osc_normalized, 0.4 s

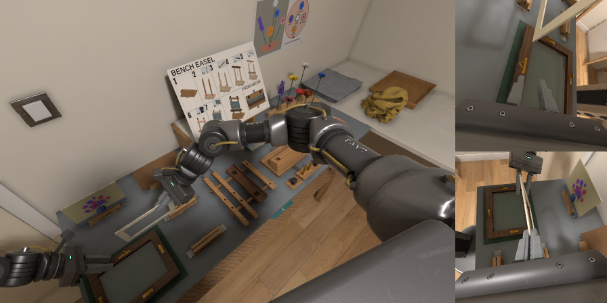R 509 38 181, -4 67 -74, 93 29 21, 2. L 454 243 49, -4 -72 -69, -90 -28 34, 26. Base. Camera 124 -30 784, 63 -26 -73, -38 -93 0

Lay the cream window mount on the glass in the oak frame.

[-0.356, 0.420, -0.100, 0.047, -0.215, -0.002, 1.00, 0.368, 0.005, 0.367, 0.333, -0.065, -0.037, 0.45, 0.000, 0.000, 0.000]
